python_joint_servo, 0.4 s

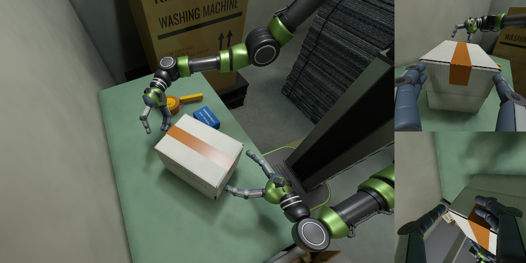R joints 19 31 54 82 -62 114, 733 -242 997, 30 64 -71, -76 -29 -58, 55, tips 0 -37 145, 12 35 147, -12 35 146. L joints 4 0 81 84 -98 -4, 518 26 987, 57 -81 -14, -81 -58 4, 125, tips 0 72 146, 12 -71 147, -12 -71 146. Torso joints 741. Base. Camera 700 182 1553, -16 -53 -84, -93 36 -5
right.servo_j([0.334, 0.537, 0.951, 1.425, -1.084, 1.989])
right.gripper.move(0.055)
right.move_thumb(0.000, -0.037, 0.145)
right.move_index(0.012, 0.035, 0.147)
right.move_middle(-0.012, 0.035, 0.146)
left.servo_j([0.074, -0.005, 1.413, 1.463, -1.717, -0.064])
left.gripper.move(0.125)
left.move_thumb(0.000, 0.072, 0.146)
left.move_index(0.012, -0.071, 0.147)
left.move_middle(-0.012, -0.071, 0.146)
torso.move(0.741)
base.move(0.000, 0.000, 0.000)

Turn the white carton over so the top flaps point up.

right.servo_j([0.336, 0.540, 0.933, 1.434, -1.083, 1.970])
right.move_index(0.012, 0.036, 0.147)
left.servo_j([0.074, -0.001, 1.395, 1.461, -1.715, -0.079])
left.gripper.move(0.126)
left.move_middle(-0.012, -0.071, 0.147)
torso.move(0.697)
